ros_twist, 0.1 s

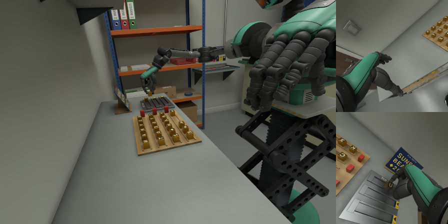R 571 -318 94, 1 -1 -100, 100 5 1, 7, tips 15 31 124, 16 60 125, 7 45 62, -10 42 56, -22 41 51. L 402 360 235, 0 0 -100, -100 0 0, 96, tips 15 12 123, 21 -106 124, 4 -106 125, -12 -107 122, -28 -104 102. Camera 623 563 317, -15 -91 -37, -98 19 -8

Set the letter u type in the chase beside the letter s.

right_twist: {linear: {x: 0.051, y: -0.138, z: -0.048}, angular: {x: 0.02, y: -0.02, z: -0.03}}
right_gripper: {position: 0.000}
right_thumb: {thumb_x: 0.000, thumb_y: 0.000, thumb_z: 0.000}
right_index: {index_x: 0.000, index_y: 0.000, index_z: 0.000}
right_middle: {middle_x: 0.000, middle_y: 0.000, middle_z: 0.000}
right_ring: {ring_x: 0.000, ring_y: 0.000, ring_z: 0.000}
right_little: {little_x: 0.000, little_y: 0.000, little_z: 0.000}
left_twist: {linear: {x: 0.000, y: 0.000, z: 0.000}, angular: {x: 0.00, y: 0.00, z: 0.00}}
left_gripper: {position: 0.096}
left_thumb: {thumb_x: 0.000, thumb_y: 0.000, thumb_z: 0.000}
left_index: {index_x: 0.000, index_y: 0.000, index_z: 0.000}
left_middle: {middle_x: 0.000, middle_y: 0.000, middle_z: 0.000}
left_ring: {ring_x: 0.000, ring_y: 0.000, ring_z: 0.000}
left_little: {little_x: 0.000, little_y: 0.000, little_z: 0.000}
